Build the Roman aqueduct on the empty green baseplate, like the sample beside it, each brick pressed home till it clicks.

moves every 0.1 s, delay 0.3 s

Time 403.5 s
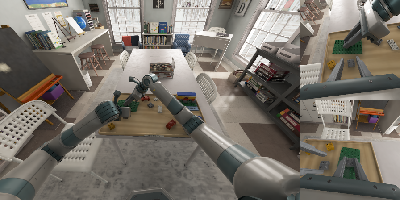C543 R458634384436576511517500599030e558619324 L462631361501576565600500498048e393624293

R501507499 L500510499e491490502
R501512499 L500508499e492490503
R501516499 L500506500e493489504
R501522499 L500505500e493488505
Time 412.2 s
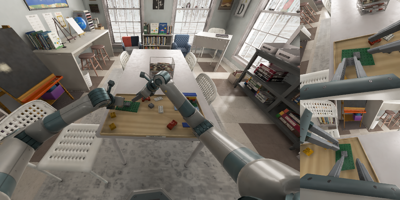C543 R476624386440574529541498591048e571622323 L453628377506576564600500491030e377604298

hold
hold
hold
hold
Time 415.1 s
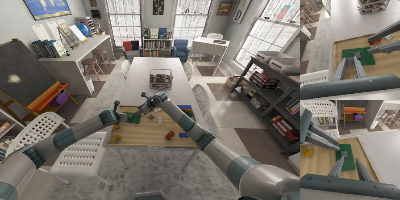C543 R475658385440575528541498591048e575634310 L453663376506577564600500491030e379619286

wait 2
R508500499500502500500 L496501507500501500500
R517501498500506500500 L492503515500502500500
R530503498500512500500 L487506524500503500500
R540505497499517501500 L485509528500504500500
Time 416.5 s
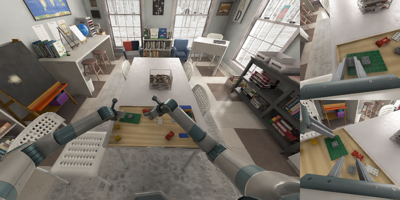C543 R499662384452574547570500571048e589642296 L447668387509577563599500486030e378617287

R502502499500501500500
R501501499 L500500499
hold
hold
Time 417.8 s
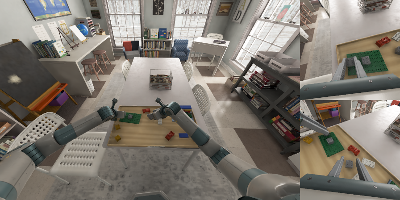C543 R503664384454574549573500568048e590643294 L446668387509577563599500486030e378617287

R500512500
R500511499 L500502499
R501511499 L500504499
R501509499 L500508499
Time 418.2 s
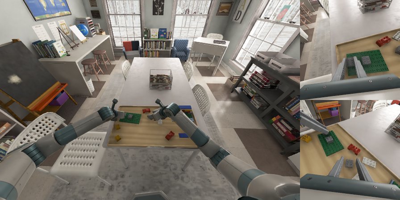C543 R503667385454574549573500568048e590643293 L447669388510577563599500485030e378617287

R500508499 L500511499
R500506499 L500515499
R500506500 L500520499
L500522499
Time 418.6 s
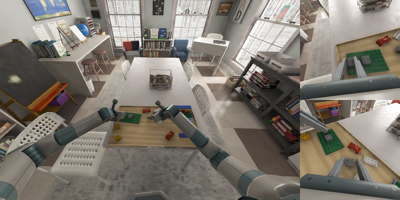C543 R503670385454574549573500568048e590644292 L447670388510577564599500485030e378618287

R500504501 L500519499
L500515499
R500503501 L500510499e501497503
L500505498
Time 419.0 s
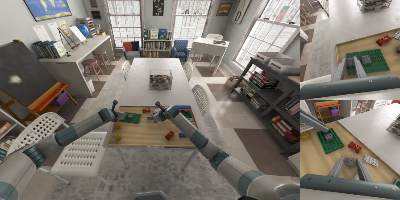C543 R502672386454574549573500568048e589644293 L446671389510576565599500485030e378619287

R500501500 L500504498
R500500499500500500460
R500500499500500500460
R500500499500500500460
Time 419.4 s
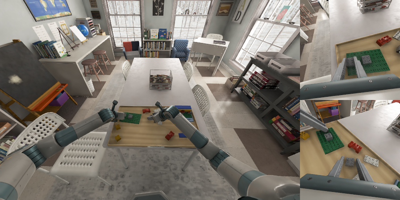C543 R503673385454574549573500568048e589644292 L447671388510576565599500485030e378618286

R501501499500500500490
R501501499500500500490
R501501499500500500490
hold
R500500500
Re496500501
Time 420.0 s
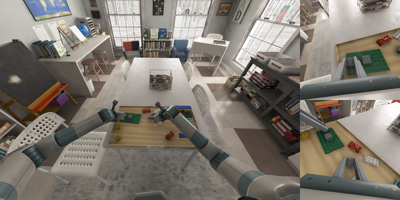C543 R503673385454574549573500568030e590644291 L447671388510576564599500485030e378618286

hold
hold
R500501499
hold
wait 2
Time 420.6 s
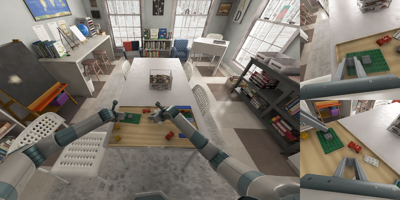C543 R503673385454574549573500568030e589645291 L447671388510576564599500485030e378618286

hold
R500501500
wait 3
L500502499
L500501499499500501513
L500500499
hold
hold
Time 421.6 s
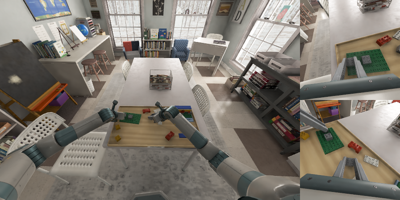C543 R502673385454574549573500568030e589645291 L447671388510576564599500485030e378618286

R500500499 L501498499
R497494499 L501493500
R492488499500499500500 L500485503500498500500
R484485498500493500500 L498477507501493500500
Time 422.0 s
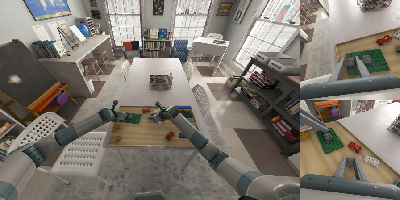C543 R502673385454574549573500568030e589645291 L446671387509577563599500485043e378618287

R478486497500486500500 L497472511502486499505
R474489496500480500500 L496471514503481500500
R472493495500477500500 L495471516504478500500
R472495495500476500500 L495473516504479501500
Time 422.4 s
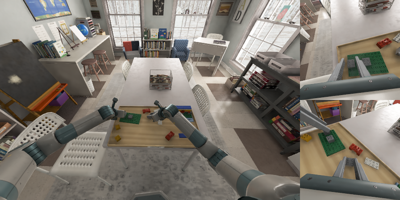C543 R498669385452574546569500572030e588643294 L446665389506576564600500491047e380617289

R471496495500476501500 L494477516504481501500
R471497495500476501500 L496486514503486501500
R471498495500476501500 L497495510
R472500495500476500500 L498500506
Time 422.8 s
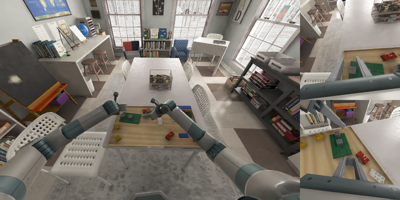C543 R489667383442575533549500587030e586638302 L444656395491574567599500514048e387618294

R473502495500477500500 L499501502500499500500
R477505496500483500500 L500501500
R482507497500489500500
R490507498
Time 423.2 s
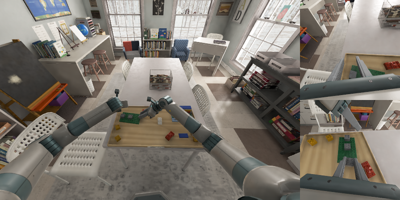C543 R480667382435574516524500597030e582632310 L443655397485573567598501521048e390618297

hold
hold
hold
hold
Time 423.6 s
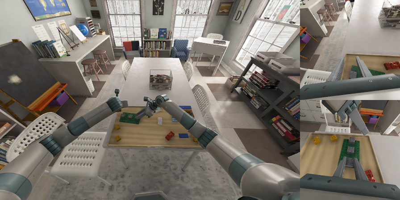C543 R476668381434574510515500599030e578631313 L443655397486573567598501521048e390618297

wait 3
R501502499
R501504499
R501505499500501500500
hold
hold
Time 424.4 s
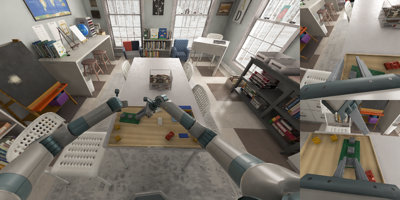C543 R476669381434574510515500599030e578631312 L443655397486573567598501521048e390618297

R501501499
R501504499
R501508499
R500512499
R500516499
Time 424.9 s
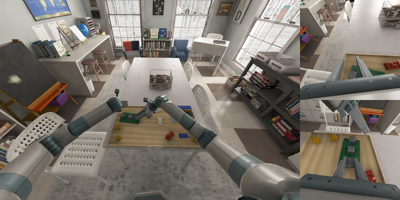C543 R476670381434574510516500599030e578631312 L443655397486573567598501521048e390618297

R500521499 L500501500
R500522499
R501520499
R501516499
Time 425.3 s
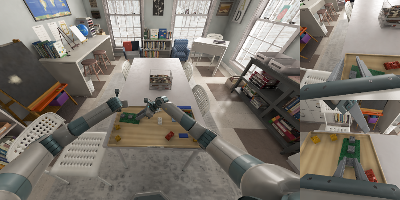C543 R476671382433574511516500599030e578632312 L443655398486573567598501521048e390618297

R501511499
R501505499e497501500
R501504499
hold
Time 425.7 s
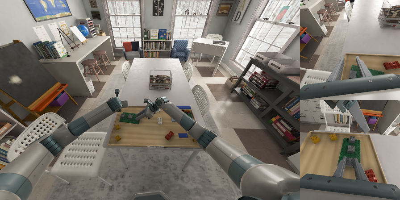C543 R475671382432573511516500599030e577632313 L443655399486573567598501521048e390618298

hold
hold
hold
hold
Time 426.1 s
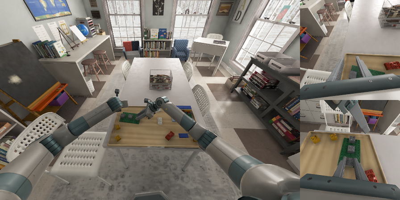C543 R476671381433573511516500599030e578633311 L443655398486573567598501521048e390618297

R500502499
R500501499500500499513
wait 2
R501499499
R502499498
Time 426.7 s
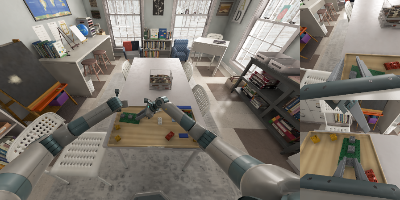C543 R476671381433574511516500599043e577632311 L443655398486573567598501521048e390618297

R504493497
R508487494500499500500
R518482488500495499500
R529481480500490499500
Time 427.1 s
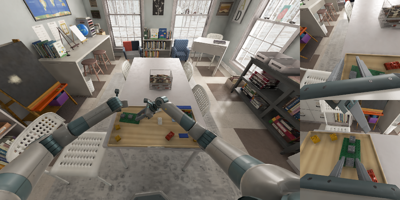C543 R476671381434574511516500599043e578632311 L443655398486573567598501521048e390618297

R538485474500485499500
R543489470500480499505 L502500499
R545492469500477499500 L507497500
R545494468499475499500 L515495501e510496511
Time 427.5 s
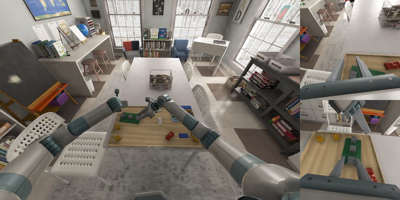C543 R480666378434575508512500599043e583631311 L443655398486573567598500521048e390618297

R546496468499475499500 L529497502e518493519
R546498468500475499500 L542501503e526489526
R547499468500475499500 L555506504e535487531
R547500468500475499500 L562509505500500500532e542486533
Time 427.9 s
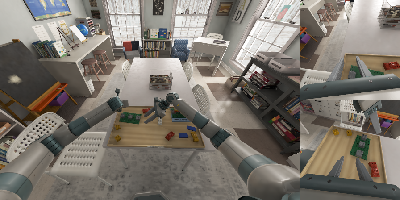C543 R496663368435576491486499599048e596626311 L446654398486573567598500521048e392617299

R547500468500475499500 L565513504e547486532
R546501468500476499500 L565515504e550488529
R545502468500476499500 L562515504e551490525
R545503469500477499500 L557514504e549492521
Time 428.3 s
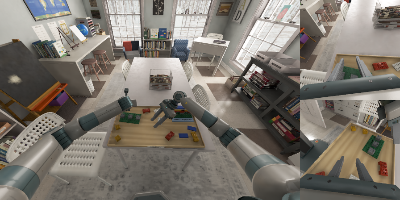C543 R509662359440576476463499593048e603623310 L460655399485573567598501521056e400614306

R541504472500480499500 L550513503e544493516
R536505475500485499500 L541512502e538494512
R527506481500491499500 L530511501e529496508
R519507486 L520511500e520498505
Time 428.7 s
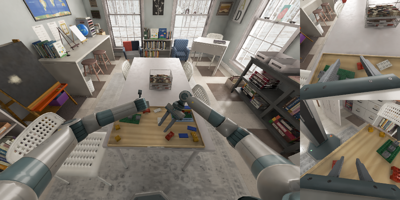C543 R523663349449577462440499580048e610620308 L480660401485573567598501521080e416612314

R511505492 L511507500e512498504
hold
hold
L500501499
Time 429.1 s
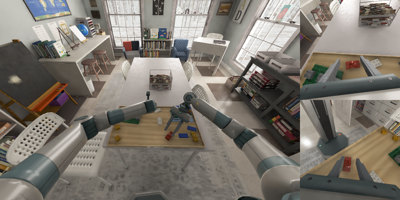C543 R534665342455577456430499571048e616619304 L492664402485573567598501521080e427611317

hold
hold
L499507500e501495503
R499501499 L499513500e501491505
L499518500e502490506
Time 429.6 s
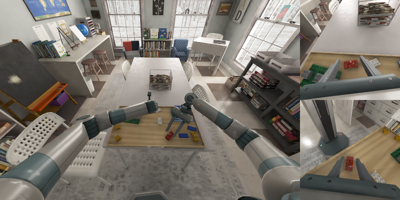C543 R535665342455577456430500571048e617619304 L493664402486573567598501521080e427610318

L500518500e503492505
L499516499e503493505
L499513499e502493504
L499508499e501492505
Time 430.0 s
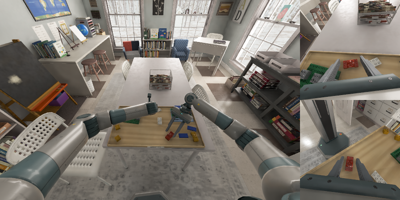C543 R535665342455577456430500571048e617619304 L493669402485573567598501521080e428608319

L499505499e501491505
Le501492504
hold
hold
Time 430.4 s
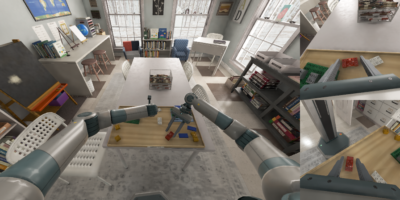C543 R535665342455577456430500571048e617619304 L493672403486573567598501521080e428606320

hold
hold
L499501499500500500460
L499501499500500500460
L499501499500500500460
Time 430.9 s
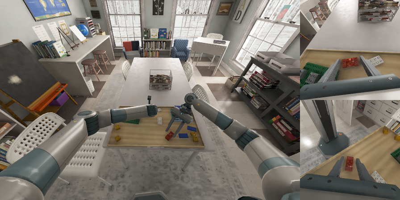C543 R535665342455577456430500571048e617619304 L493673402486573567598501521080e428606320

L499501499500500500490
L499501499500500500490
L499501499500500500490
hold
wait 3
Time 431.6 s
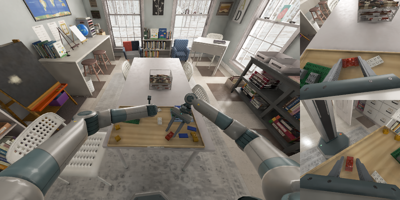C543 R535665342455577456430500571048e617619304 L493673403486573567598501521062e428606320

L499493499e498489506
L496485498e494479510
L489475495500503500500e479473510
L478471491500506500500e463473505
L464473485500510500500e442476497
L451478480500514500500e427478488
L444487476500516499500e419480480
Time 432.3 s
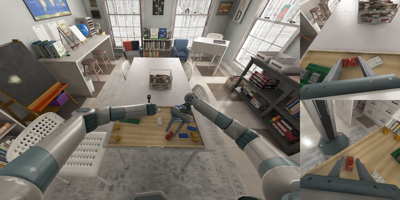C543 R535665342455577456430500571048e616619304 L492669402486573567598501520062e426601322

L441493475500517499500
L443498476500516500500
L448502478499515500500
L455504481499513500500e447493468
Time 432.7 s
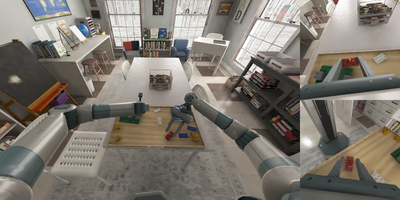C543 R535665342455577456430500571048e617619304 L477661396497573569600500505062e399593317

L463506484500510500500e457495471
L472508487500506500500
L481509491
L489507495
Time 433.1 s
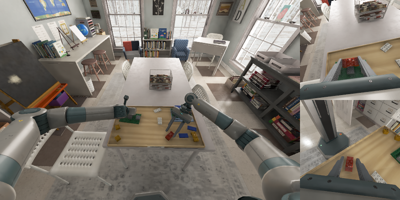C543 R535665342455577456430500571048e617619304 L462661390507573568599500490062e383590309

hold
hold
hold
hold
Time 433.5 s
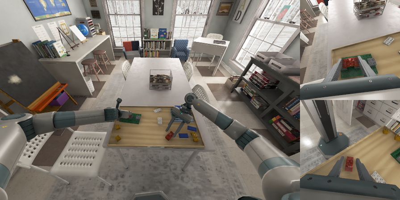C543 R535665342455577456430500571048e617619304 L454664387510573567599500485062e376591303

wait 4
R500504499 L501502499
R500507499 L501504499
R499510499
R499511500 L500503499
R499511500
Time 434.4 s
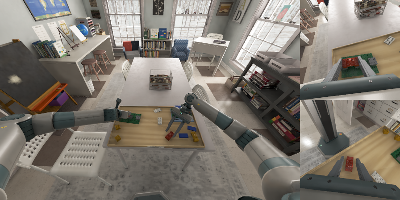C543 R535665342455578456430500571048e617619304 L454664387510573567599500485062e376591303

R500511499 L500502499
R500510499 L500504499
R500510499 L500508499
R499508499 L500512499
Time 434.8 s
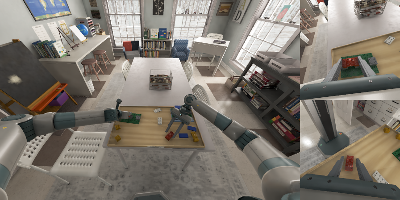C543 R535668342455577456430500571048e616620304 L454665387510573567599500485062e376592303

R500507499 L500516499
R500506500 L499522499
R500505501 L499525499
L499521499
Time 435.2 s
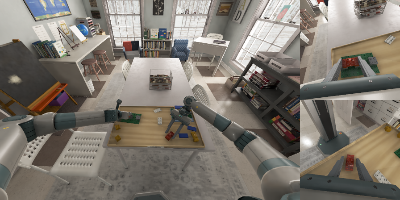C543 R535671342455577456430500571048e616621304 L454665387510573568599501485062e376592303

R500503501 L499517499
L499511499e501496503
R500502501 L499505499
L499504498
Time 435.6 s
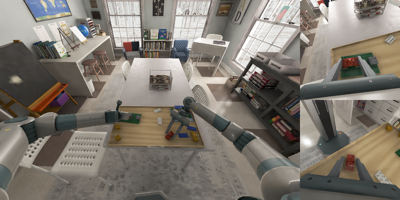C543 R535673343455578456430500571048e615622305 L454667389510571569599501485062e376595304

R500500500500500500460
R500500499500501500460
R500500499500500500460
R499500499500500500490 L500504499
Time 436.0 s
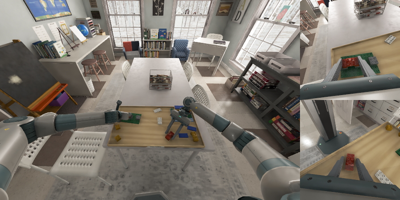C543 R535673343455577456430500571048e615621304 L454666387510572569599501485062e376593303

R499500499500500500490
R499501499500500500490
R500501499
hold
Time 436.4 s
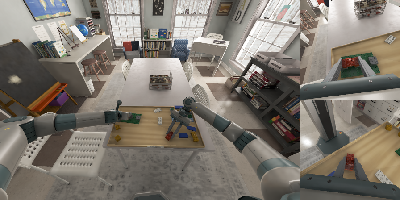C543 R535673342455577456430500571030e615621303 L454666387510572569599501485062e376593303

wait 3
L499502498
L499501498498500500513
hold
L500500499499500500500
hold
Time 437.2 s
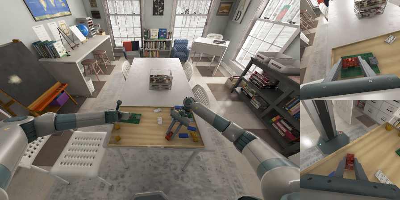C543 R535673342455577456430500571030e615621303 L454666387510572568599501485062e376593303

R499500500 L500498499
R495495502 L499493497
R489490506500501500500 L498487493500501500500
R477486513500505500500 L497483481499505500500
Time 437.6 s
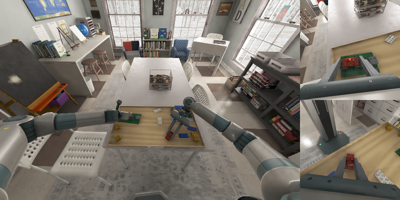C543 R535673342455577456430500571030e615621303 L454666387510573567599501485075e376593303

R466484520500509500500 L496483469499511500500e475480486
R457485526500515500500 L494487459498516500500e468477479
R452486530501520500500e473506514 L493492453498520500473e465476474
R450487532501523500500 L493497451498522501500e465476472
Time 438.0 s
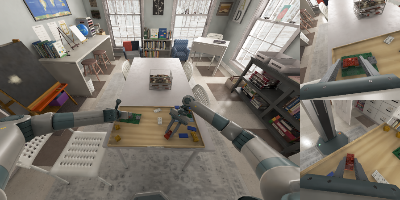C543 R531670345454577457432500573030e612621306 L454662384512573567598500482075e372589300

R450489532501524500500 L493501449498524501500
R450489532500525501500 L494503450498524501500
R450491532500525501500 L494505449497524501500
R450492532501525501500 L494506450497524501500e477476476
